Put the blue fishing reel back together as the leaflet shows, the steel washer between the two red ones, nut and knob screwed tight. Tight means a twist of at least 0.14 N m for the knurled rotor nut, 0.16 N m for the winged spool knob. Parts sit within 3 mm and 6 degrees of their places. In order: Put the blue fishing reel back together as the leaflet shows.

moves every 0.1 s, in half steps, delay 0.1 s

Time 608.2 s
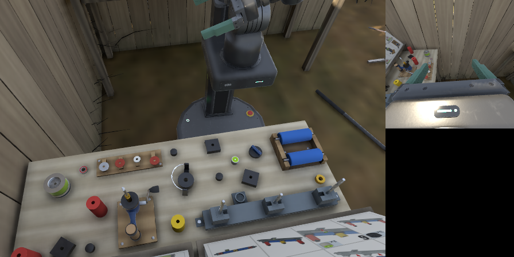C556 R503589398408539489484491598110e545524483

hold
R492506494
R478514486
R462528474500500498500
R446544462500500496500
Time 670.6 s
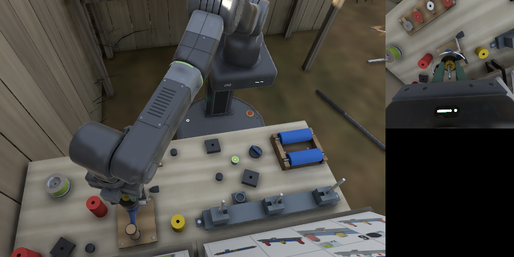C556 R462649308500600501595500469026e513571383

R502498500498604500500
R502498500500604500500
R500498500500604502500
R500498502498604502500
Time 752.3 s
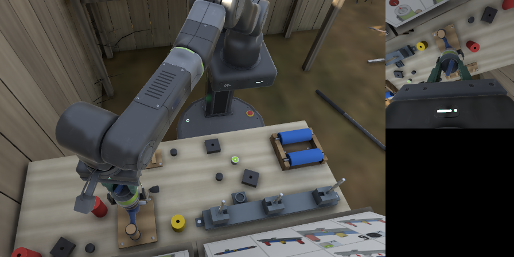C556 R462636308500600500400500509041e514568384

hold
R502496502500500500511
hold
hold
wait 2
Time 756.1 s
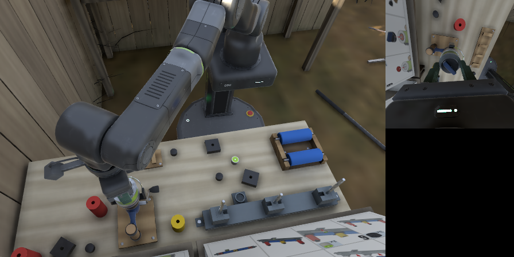C556 R462636308500600500451500587052e513568384

R502498502498472500500
R502496504500492500500
hold
R502498502500500502478
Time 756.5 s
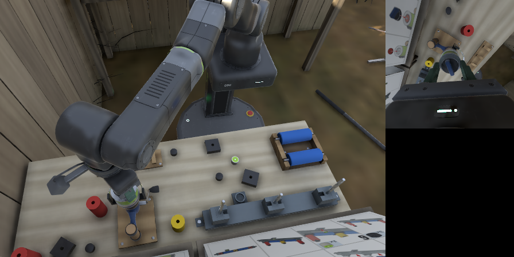C556 R462636308500600500430501571052e514568384

hold
hold
hold
hold
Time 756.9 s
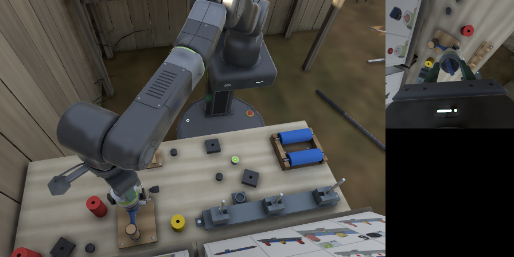C556 R462636308500600500429500571052e514568384

hold
R502498502500508500500
R502498502500532500500
R502498502500560500500
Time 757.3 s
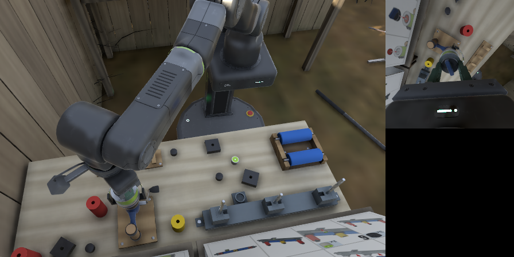C556 R462636308500600500431500573040e514568384

R502498502500582500500
R502498502498596500500
R502498502498602500500
R502498502500602498500
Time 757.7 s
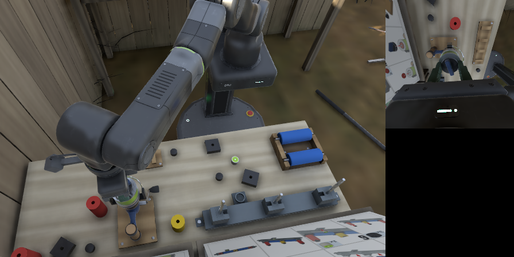C556 R462636308500600500483500599040e514568384

R502498502498602500500
R502498502498604500500
R502498502500604500500
R502498502500602500500
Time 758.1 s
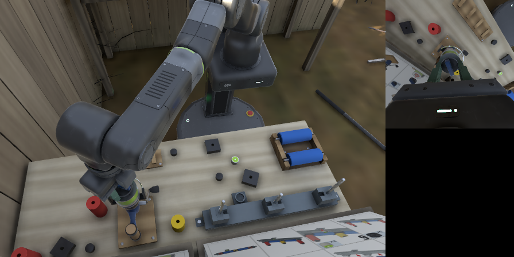C556 R462636308500600500559500581040e514568384

R502498502498602500500
R502498502498604500500
R502498502500604500500
R502498502500602500500
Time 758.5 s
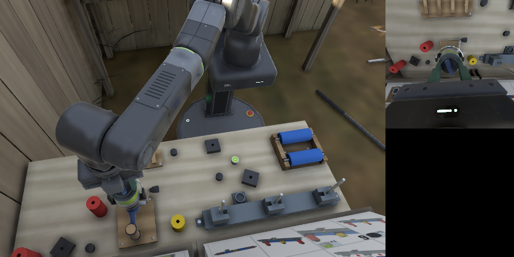C556 R462636308500600500599500515040e514568384

R502498502498602500500
R504498502500604500500
R504498502500604500500
R504498502500602500500
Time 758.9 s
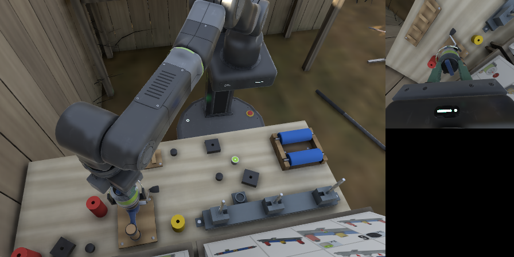C556 R462636308500600500580500440040e514568384

R504498502500602500500
R504498502500602500500
R504498502500602500500
R504498502500604500500
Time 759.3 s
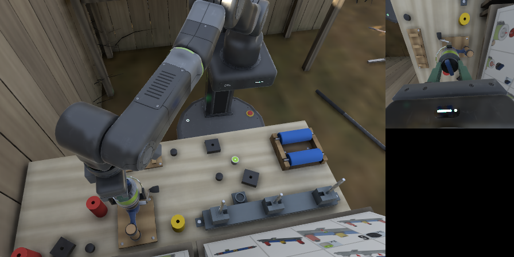C556 R462636308500600500513500401040e514568384

R504498502500604500500
R504498502500602500500
R504498502500602500500
R504498502500604500500
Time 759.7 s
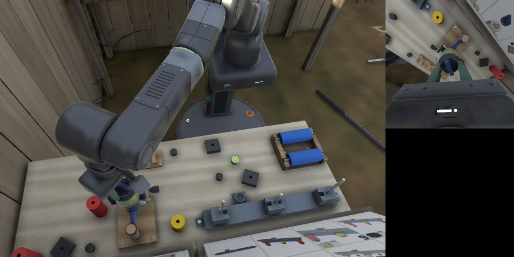C556 R462636308500600500438500421040e514568384

R504498502500604500500
R504498502500598500500
R504498502500578500500
R504498502500554500500
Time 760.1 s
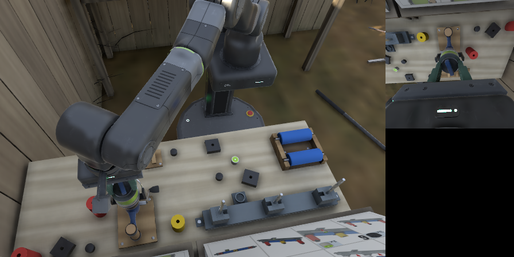C556 R462636308500600500401500488040e514568384

R504498502500528500500
hold
hold
R502498502500500500512
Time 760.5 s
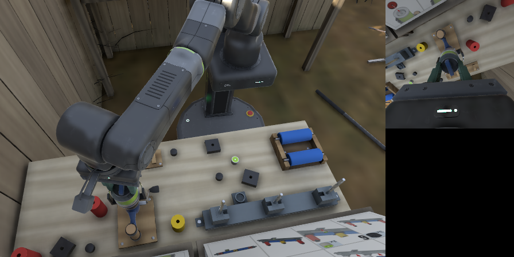C556 R462636308500600500401500513040e514568384

hold
hold
hold
R502498502498492500500
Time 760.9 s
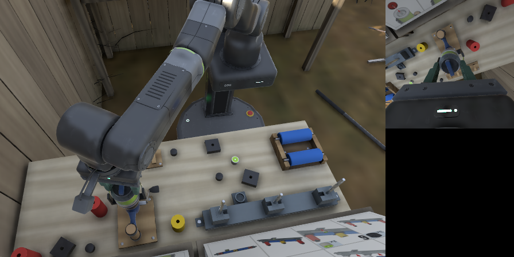C556 R462636308500600500401500514052e514568384

R502498502498468500500
R502496504500440500500
R502498502500418500500
R502498502500404500500
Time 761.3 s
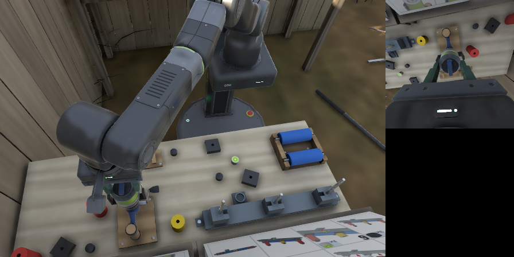C556 R462636308500600500402500481052e514568385

R502498502500398500500
R502498504500398500500
R502498504500398500500
R502496502500396502500
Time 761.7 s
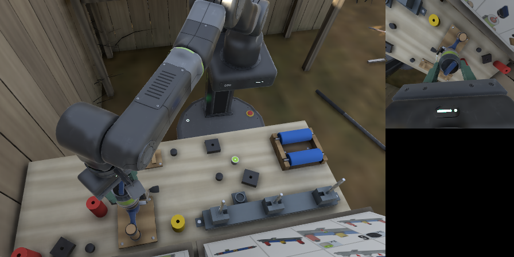C556 R462637308500600500436500423052e514568384

R502498502500396502500
R502498502500398500500
R500498502500398500500
R500498502500398500500
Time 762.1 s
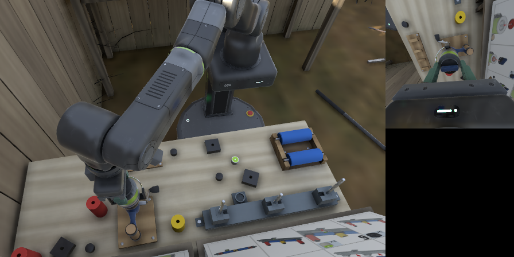C556 R462636308500600500520500402052e514568384

R502498504500398500500
R502498504500396500500
R502496502500396500500
R502498502500398500500
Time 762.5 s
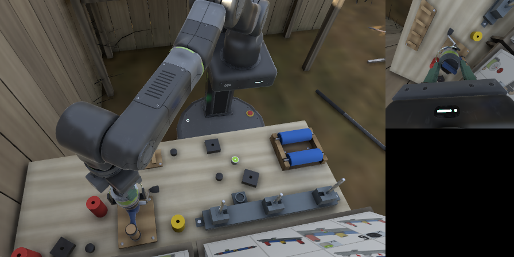C556 R462636308500600500584500446052e514568384

R502498502500398500500
R502498502500398502500
R502498502500398502500
R502496502500396500500
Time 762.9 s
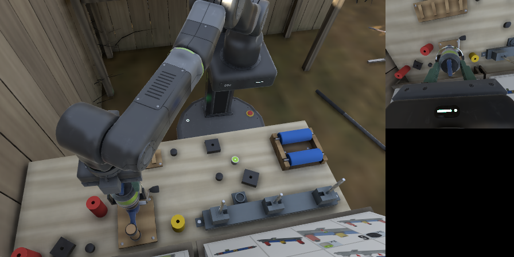C556 R462637308500600500598500521052e514568384

R502498502500396500500
R502498502500398500500
R502498502500398500500
R502498504498398500500
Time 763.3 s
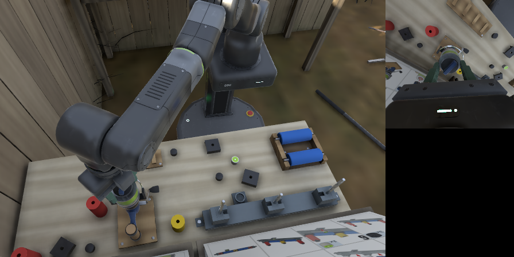C556 R462636308500600500553500585052e514568384

R502498504498398500500
R502496502500396500500
R502498502500396500500
R502498502500402502500
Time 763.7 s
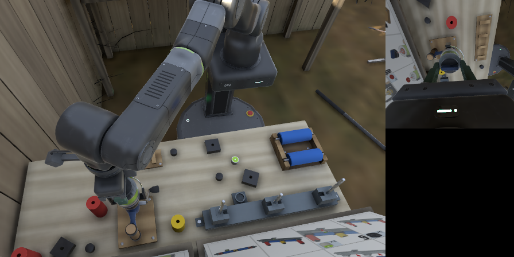C556 R462636308500600500476500597052e513568384

R502496504500422502500
R502498502500446500500
R500498502500472500500
hold
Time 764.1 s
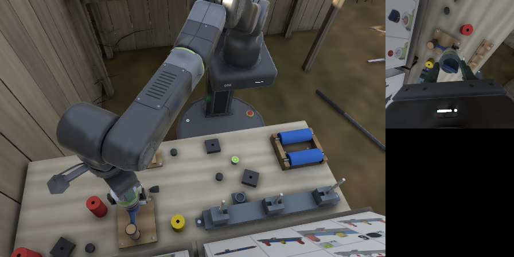C556 R462636308500600500431500572052e514568384

hold
R502498502498500500478
hold
hold
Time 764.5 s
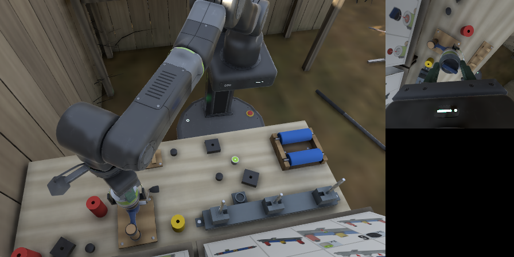C556 R462636308500600500429500571052e514568384

hold
hold
hold
R504498502500508500500
R504498502500532500500
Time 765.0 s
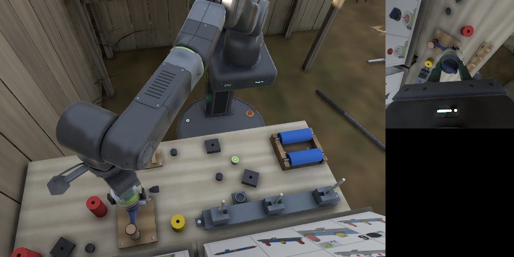C556 R462636308500600500430500572040e514568385

R504498502500560500500
R504498502500582500500
R504498502500596498500
R504498502500602498500
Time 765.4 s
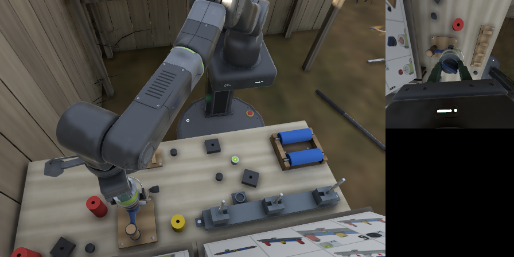C556 R462636308500600500473500596040e514568385

R504498502500604500500
R504498502500604500500
R504498502500604500500
R504498502500604500500
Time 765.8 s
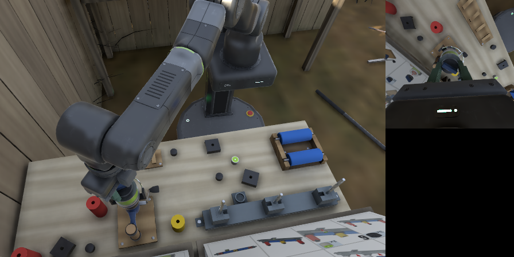C556 R462636308500600500550500587040e514568384

R504498502500604498500
R504498502500604498500
R504498502500604500500
R504498500498604500500
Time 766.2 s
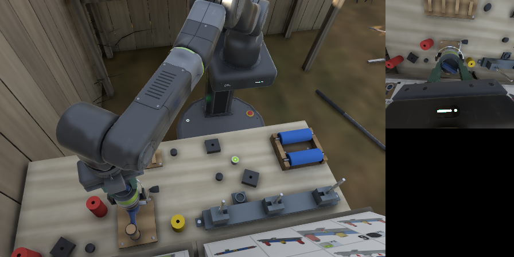C556 R462637308500600500597500525040e514568384

R504498500498604498500
R502498500500604498500
R502498502500604500500
R502498502498602500500
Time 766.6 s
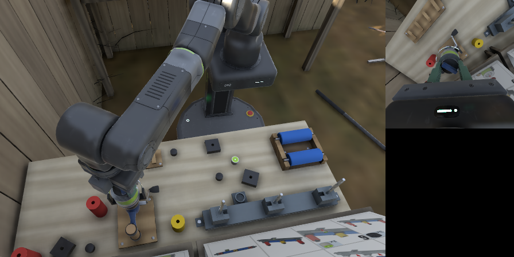C556 R462637308500600501585500448040e514568384

R502498500498602500500
R502498502500604500500
R502498502498604500500
R502498502498602500500
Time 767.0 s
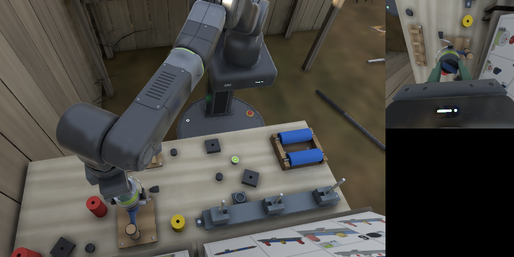C556 R462637308500600500523500403040e514568384

R502498502500602500500
R502498502498604500500
R502498502498604500500
R502498502500602500500
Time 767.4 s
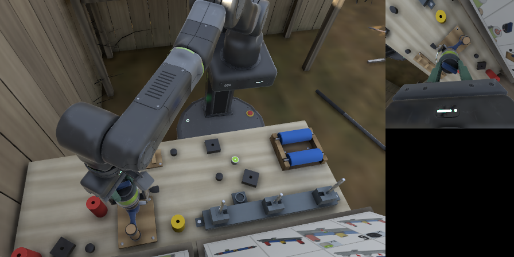C556 R462637308500600500455500411040e514568384

R502498502500602500500
R502498502500604500500
R502498502500598500500
R502498502500578500500
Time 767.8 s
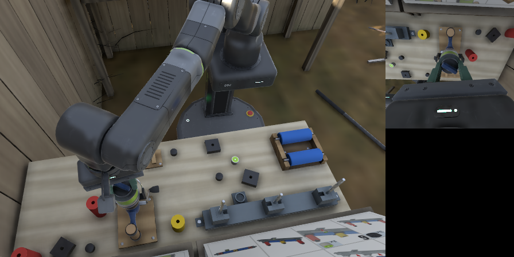C556 R462637308500600500402500479040e513568384

R502498502500556500500
R502498502500528500500
R502498502500508500500
hold
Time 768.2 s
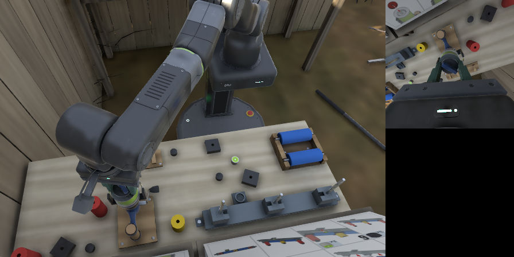C556 R462637308500600500401500513040e513568384

hold
R504498502500500500512
hold
hold
R502498504
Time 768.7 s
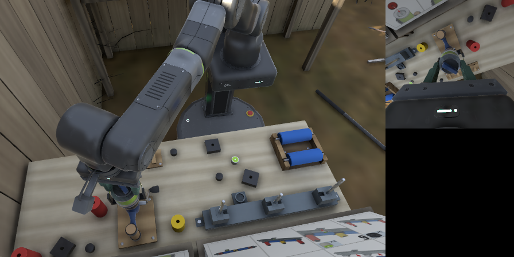C556 R462637307500600500401500513052e514568384

R500498504500492500500
R500496504498468500500
R502498502498442500500
R502498502500418500500
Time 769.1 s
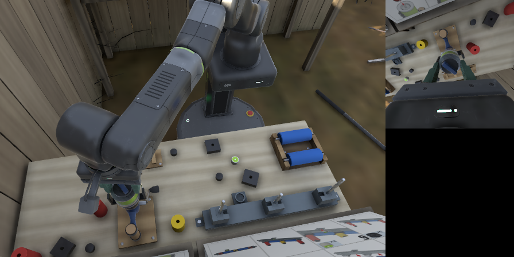C556 R462637308500600499400500496052e514568384

R502498502500402500500
R502498502500398500500
R502496504500398502500
R502498502500398502500
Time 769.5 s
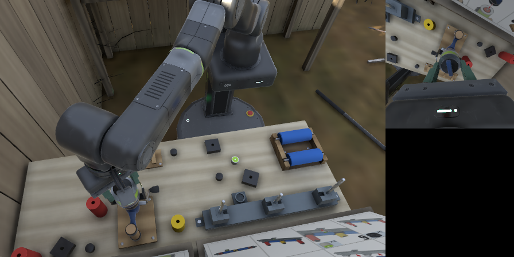C556 R462637308500600500429500430052e513568384

R502498502500398500500
R502498504500398500500
R502498504500396500500
R502498502500396500500
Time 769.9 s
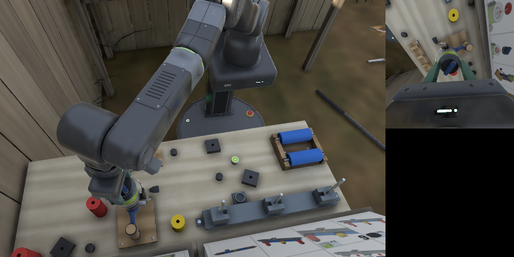C556 R462637308500600500500500400052e514568384

R502498502500398500500
R502498502500398500500
R502496502500398500500
R502498502500398500500
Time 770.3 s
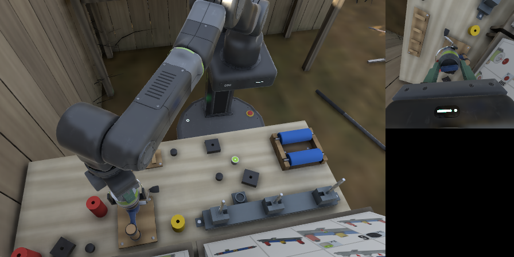C556 R462637308500600500564500423052e514568384

R502498504500396500500
R502498504500396502500
R500496502498398502500
R502498502500398500500
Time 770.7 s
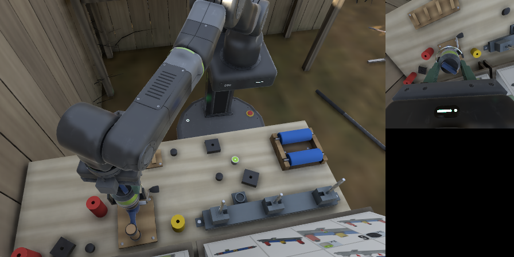C556 R462637308500600500600500502052e514568384

R502498502500398500500
R502498502500398500500
R502496504500396500500
R502498502500396500500
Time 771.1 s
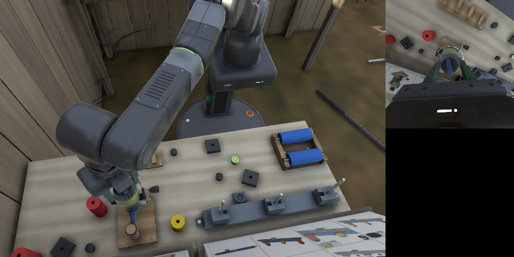C556 R462637308500600500569500573052e514568384

R502498502498398502500
R502498502498398502500
R502496504500398500500
R502498502500398500500
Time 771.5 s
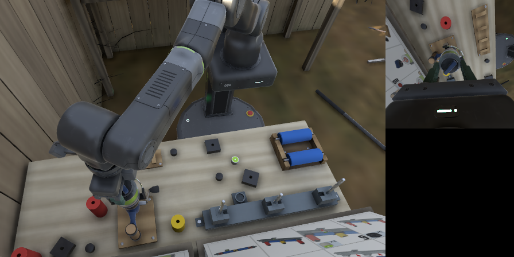C556 R462637308500600499506501600052e514568385

R500500502500402500500
R502498502500420500500
R502498502500444500500
R502496502500472500500
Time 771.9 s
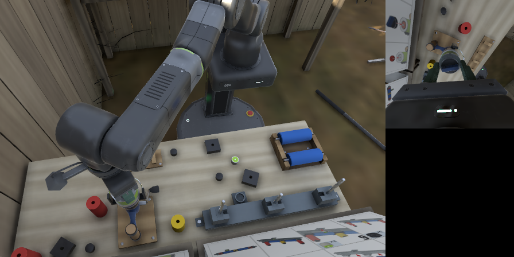C556 R462637308500600500435500576052e513568384

hold
hold
R502498502498500502478
hold
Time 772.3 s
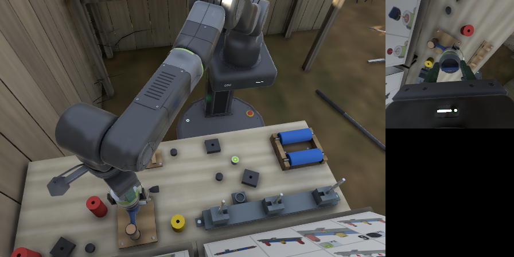C556 R462637308500600500430500571052e513569384

R502498504
hold
hold
hold
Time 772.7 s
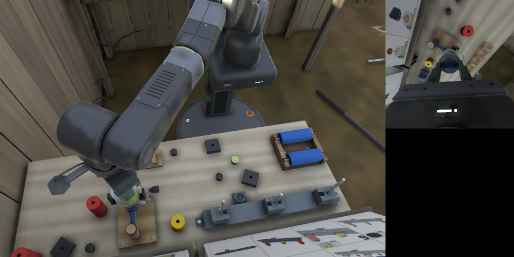C556 R462637308500600499430500571041e514568385

R502498502500508500500
R502498502500532500500
R502498502500560500500
R502498502500582498500
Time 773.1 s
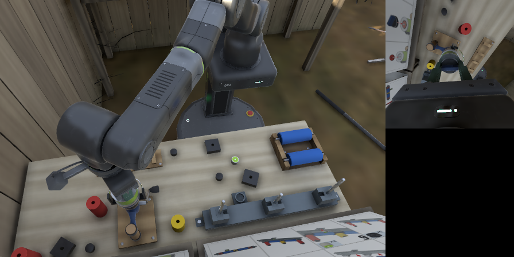C556 R462637308500600500443500582041e514568385

R504498502500596498500
R502498502500602500500
R502498502500602500500
R502498502500602500500
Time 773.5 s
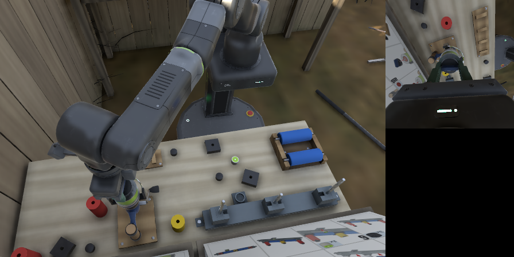C556 R462637308500600500503500600041e514568384

R502498502500604500500
R504498502500604500500
R504498502500602500500
R502498502500602500500
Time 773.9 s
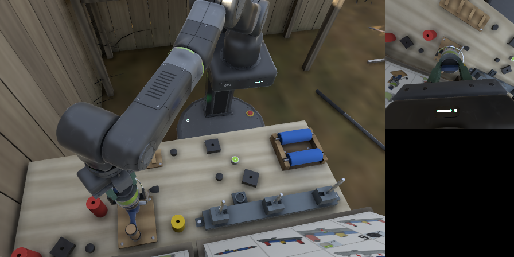C556 R462637308500600500580500560041e514568384

R502498502500604500500
R502498502498604500500
R502498502498602500500
R502498502500602500500
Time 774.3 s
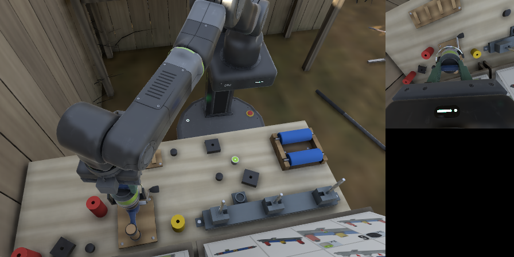C556 R462637308500600500599500485041e514568384

R502498502500604500500
R504498502500604500500
R502498502500602500500
R502498502498602500500
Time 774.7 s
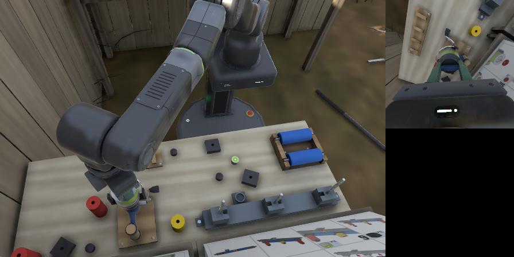C556 R462637308500600500559500419041e514568384

R502498502498604500500
R502498502500604500500
R502498502498602500500
R502498502498602500500
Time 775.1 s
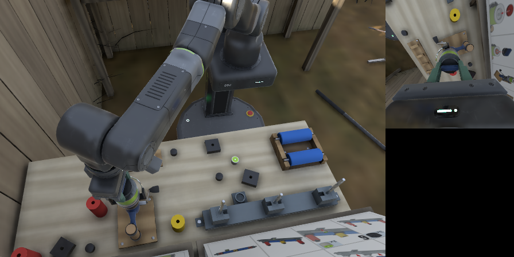C556 R462637308500600500483500401041e514568384

R502498502500602500500
R502498502498602500500
R504498502498604500500
R502498502500604500500
